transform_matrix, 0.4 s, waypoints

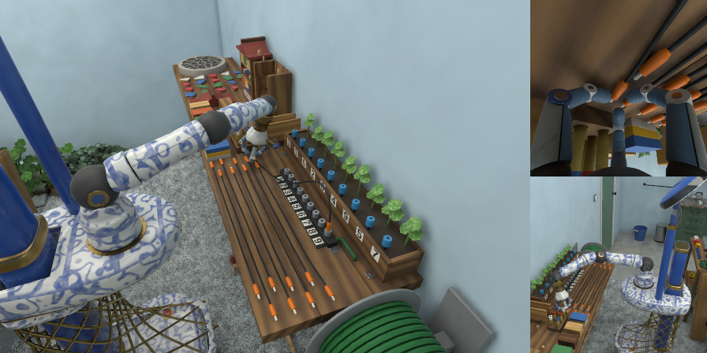R 557 348 12, -24 18 -95, -96 -19 21, 25, tips 0 -21 133, 18 10 133, -17 10 133. Base. Camera 278 -726 750, 24 76 -61, 95 -32 -3
matrix: 0.144 -0.960 -0.241 0.557 -0.965 -0.190 0.182 0.348 -0.220 0.206 -0.953 0.012; gripper: 0.025; thumb: 0.000 -0.021 0.133; index: 0.018 0.010 0.133; middle: -0.017 0.010 0.133
base: 0.000 0.000 0.000

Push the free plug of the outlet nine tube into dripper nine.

matrix: -0.177 -0.970 -0.165 0.606 -0.959 0.132 0.250 0.351 -0.220 0.203 -0.954 0.007
